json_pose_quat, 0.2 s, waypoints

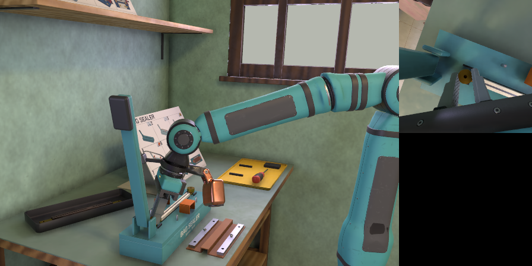R 461 362 887, 20 24 -95, 78 -62 1, 22. Camera -185 1004 1305, 61 -77 -21, -78 -63 3
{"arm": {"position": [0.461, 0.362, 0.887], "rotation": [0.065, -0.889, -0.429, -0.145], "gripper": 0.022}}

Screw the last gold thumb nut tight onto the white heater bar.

{"arm": {"position": [0.460, 0.361, 0.888], "rotation": [0.100, -0.743, -0.651, -0.118], "gripper": 0.031}}
